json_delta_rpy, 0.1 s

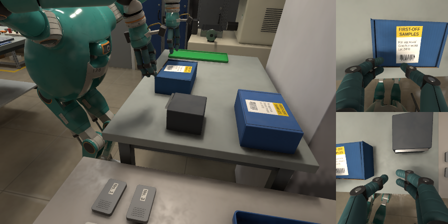R 531 -248 1000, 23 20 -95, 14 -98 -17, 16, tips 0 -17 146, 12 16 146, -12 16 147. L 503 42 994, 7 -3 -100, 9 -100 3, 36, tips 0 27 145, 12 -26 147, -12 -26 147. Base. Camera 792 -833 1246, -27 80 -54, 94 34 3

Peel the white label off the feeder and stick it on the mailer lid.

{"left": {"position": {"x": -3.8, "y": 27.6, "z": 1.4}, "rotation": {"roll": -1.1, "pitch": -1.9, "yaw": -0.2}, "grip": 0.29}}
